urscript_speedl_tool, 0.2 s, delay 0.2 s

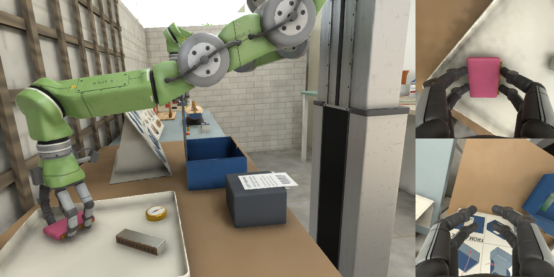R -124 95 1116, 0 100 0, 50 0 -87, 26, tips 18 -21 147, 18 21 146, -18 21 146, -18 -21 146. L -310 290 500, 0 100 0, 83 0 -56, 56, tips 18 35 146, 18 -37 146, -18 -36 147, -18 36 146. Base. Camera 1112, -1 24 97, 100 5 0

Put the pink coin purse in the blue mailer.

speedl(in_tool([0.000, 0.000, 0.000, 0.00, 0.00, 0.00]), a=5) # right
rq_move(203) # right
set_thumb([0.000, 0.000, 0.000]) # right
set_index([0.000, 0.000, 0.000]) # right
set_middle([0.000, 0.000, 0.000]) # right
set_ring([0.000, 0.000, 0.000]) # right
speedl(in_tool([0.079, 0.096, -0.186, 0.02, 0.04, 0.04]), a=5) # left
rq_move(173) # left
set_thumb([0.000, 0.000, 0.000]) # left
set_index([0.000, 0.000, 0.000]) # left
set_middle([0.000, 0.000, 0.000]) # left
set_ring([0.000, 0.000, 0.000]) # left
set_base([0.000, 0.000, 0.00])
